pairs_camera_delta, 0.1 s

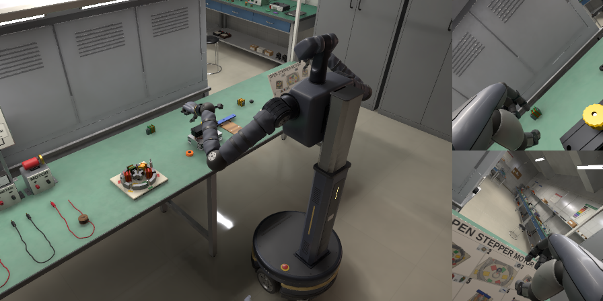R 466 -529 2247, -10 46 88, -43 -82 38, 22, tips 15 21 124, 15 73 126, 6 43 74, -10 41 66, -21 39 59. L -202 -183 1986, -37 54 76, 49 80 -33, 23, tips 15 -20 124, 15 -73 125, 6 -43 74, -10 -40 66, -22 -39 59. Base. Camera 1997, 1 -81 -59

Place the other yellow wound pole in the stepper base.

R: position x=+1 y=+0 z=+0 rotation rx=-0.1 ry=+0.0 rz=+0.0 grip=-1 thumb thumb_x=+0 thumb_y=-1 thumb_z=+0 index index_x=+0 index_y=+0 index_z=+0 middle middle_x=+0 middle_y=+0 middle_z=+0 ring ring_x=+0 ring_y=+0 ring_z=+0 little little_x=+0 little_y=+0 little_z=-1 | L: position x=+1 y=-1 z=+0 rotation rx=+0.0 ry=-0.1 rz=+0.1 grip=+1 thumb thumb_x=-1 thumb_y=+1 thumb_z=+0 middle middle_x=+0 middle_y=+0 middle_z=+0 ring ring_x=+0 ring_y=+0 ring_z=+0 little little_x=+1 little_y=+0 little_z=-1 | base forward=+58 left=-2 turn_left=-5.5
